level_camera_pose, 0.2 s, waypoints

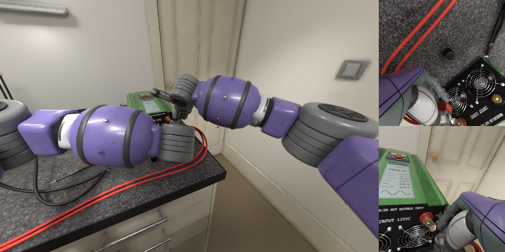R -58 246 477, -28 94 18, 21 -12 97, 4, tips 14 39 123, 22 57 125, 5 59 126, -10 43 56. L -76 242 402, -21 -7 98, -3 -100 -8, 14, tips 16 -32 125, 24 -61 125, 7 -61 126, -10 -43 56. Base. Head 0 29. Camera 348, 0 48 88, 100 0 0
R486562369472594518521488597004t500500500i500500500m500500500r500500500 L481561350479493598497400492014t500500500i500500500m500500500r500500500 B500500500 E500500

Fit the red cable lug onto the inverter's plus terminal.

R486561369471594517520488597000t505529485i498484493m500483490 L481561355479493598497400492000t502469487i497514495m498516492
